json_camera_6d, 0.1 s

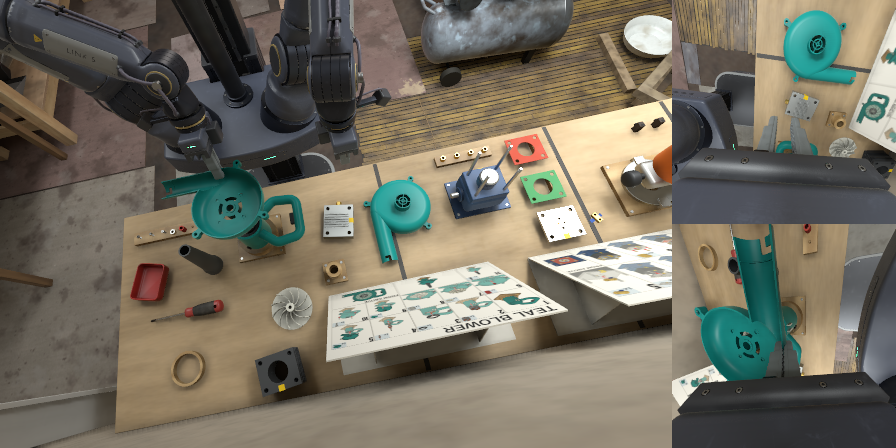R -266 -117 761, 17 67 73, -13 -71 69, 1. L 17 -155 748, 10 34 93, 22 91 -36, 18. Base. Camera 888, -10 -34 -93
{"right": {"position": [-0.266, -0.117, 0.761], "rotation": [-0.977, 0.213, 0.031, -0.134, -0.714, 0.687], "gripper": 0.001}, "left": {"position": [0.017, -0.155, 0.748], "rotation": [0.970, -0.244, -0.012, 0.223, 0.907, -0.357], "gripper": 0.018}, "base": [0.000, 0.000, 0.000]}

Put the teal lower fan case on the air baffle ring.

{"right": {"position": [-0.266, -0.114, 0.767], "rotation": [-0.976, 0.214, 0.031, -0.134, -0.711, 0.690], "gripper": 0.000}, "left": {"position": [0.017, -0.155, 0.748], "rotation": [0.970, -0.244, -0.013, 0.224, 0.907, -0.357], "gripper": 0.018}, "base": [0.000, 0.000, 0.000]}
